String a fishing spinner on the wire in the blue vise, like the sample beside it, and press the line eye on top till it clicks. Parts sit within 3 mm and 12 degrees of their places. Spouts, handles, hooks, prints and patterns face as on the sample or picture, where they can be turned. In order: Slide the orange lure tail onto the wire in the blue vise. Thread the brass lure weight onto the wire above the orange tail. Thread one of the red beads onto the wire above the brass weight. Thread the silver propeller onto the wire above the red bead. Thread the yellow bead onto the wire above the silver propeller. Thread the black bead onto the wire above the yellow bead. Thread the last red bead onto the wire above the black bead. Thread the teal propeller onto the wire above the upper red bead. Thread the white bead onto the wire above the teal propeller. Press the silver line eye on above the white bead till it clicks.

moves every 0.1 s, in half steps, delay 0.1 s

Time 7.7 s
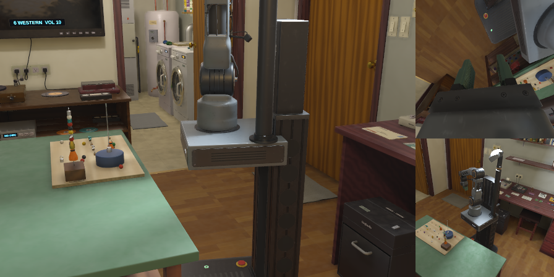C517 R515560674515598488483491402046e506480602

R407534452492524490500
R409534452492524490500
R407534452492524490500
R405534452492524490500
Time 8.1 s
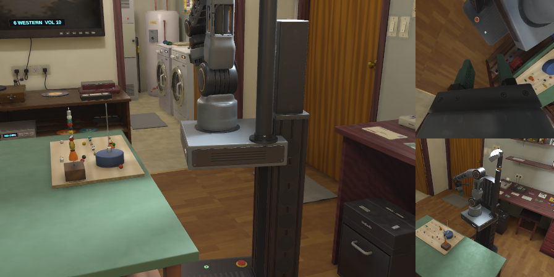C517 R495567663522596480465489407046e509480602

R407534452492526490500
R407534452490526490500
R405534452490524490500
R403534452492524490500
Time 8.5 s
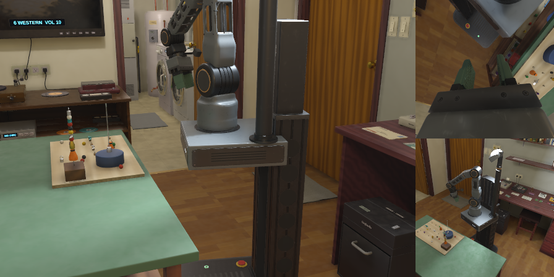C517 R475575653526592471447488416046e506480611

R403534452492526490500
R405534454492526490500
R403536454490524490500
R403536454490524490500
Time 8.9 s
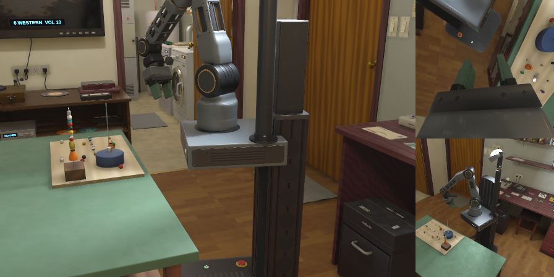C517 R455582642528588462432490427046e493482621

R403534454492526490500
R403534454492526490500
R403534454492526488500
R403536454490526488500
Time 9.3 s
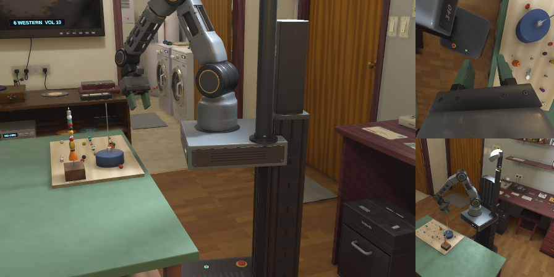C517 R435589632529583452419494441046e477488627

R405536454490524490500
R413534460492524490500
R425532466492524490500
R447538477492520494500
